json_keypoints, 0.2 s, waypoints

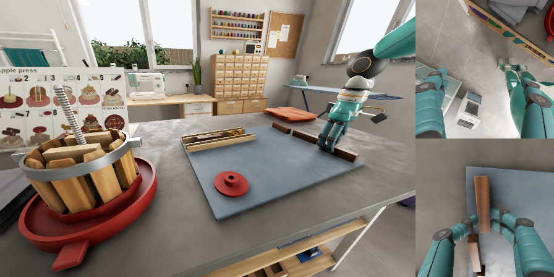R 201 -627 850, 1 -1 -100, 25 97 0, 15, tips 0 -17 145, 12 15 147, -12 15 146. L 275 391 1181, 0 0 -100, 0 -100 0, 126, tips 0 75 145, 12 -74 147, -12 -74 147. Base. Head -42 26. Camera 176 -62 1071, 67 -61 -44, -67 -74 0
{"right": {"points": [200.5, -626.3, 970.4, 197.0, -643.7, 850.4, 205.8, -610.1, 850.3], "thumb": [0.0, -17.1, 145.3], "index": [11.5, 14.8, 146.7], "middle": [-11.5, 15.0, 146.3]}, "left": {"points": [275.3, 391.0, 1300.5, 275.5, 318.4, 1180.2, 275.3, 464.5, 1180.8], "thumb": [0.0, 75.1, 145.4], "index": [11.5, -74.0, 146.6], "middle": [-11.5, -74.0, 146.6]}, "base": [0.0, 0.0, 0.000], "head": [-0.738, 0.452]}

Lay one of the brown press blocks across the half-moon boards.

{"right": {"points": [200.6, -626.2, 970.3, 198.7, -637.1, 850.3, 204.2, -616.6, 850.3], "thumb": [0.0, -1.3, 138.5], "index": [11.5, 0.9, 141.8], "middle": [-11.5, 2.2, 141.4]}, "left": {"points": [275.7, 391.8, 1300.9, 275.8, 318.6, 1181.0, 275.6, 464.7, 1180.8]}, "base": [0.2, -0.2, 0.000], "head": [-0.720, 0.447]}
